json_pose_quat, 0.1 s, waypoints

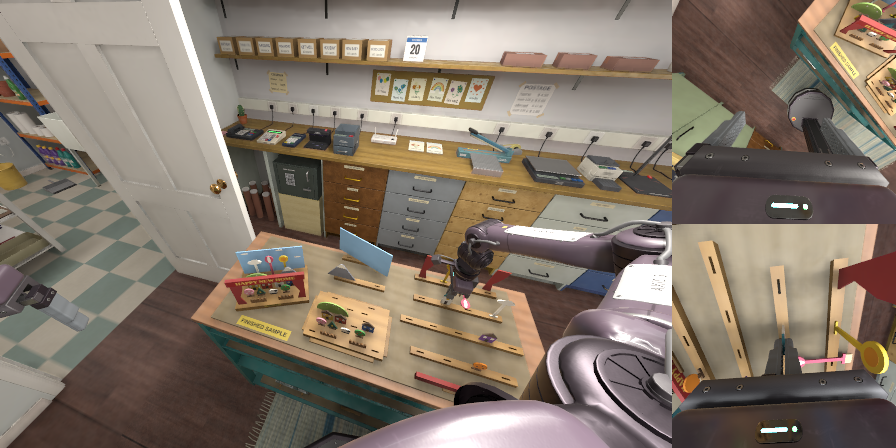R 359 -541 86, 0 0 -100, 76 -64 0, 3. L 419 344 431, 0 0 -100, -1 -100 0, 110. Base. Head -22 42. Camera 120 -21 777, 69 -28 -67, -38 -93 0
{"right": {"position": [0.359, -0.541, 0.086], "rotation": [0.001, 0.907, 0.421, 0.000], "gripper": 0.003}, "left": {"position": [0.419, 0.344, 0.431], "rotation": [0.001, 1.000, -0.003, 0.002], "gripper": 0.110}, "base": [0.000, 0.000, 0.000], "head": [-0.388, 0.735]}

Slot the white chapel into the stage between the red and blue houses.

{"right": {"position": [0.359, -0.541, 0.106], "rotation": [-0.001, 0.905, 0.425, -0.001], "gripper": 0.000}, "left": {"rotation": [0.001, 1.000, -0.003, 0.001]}, "head": [-0.381, 0.735]}
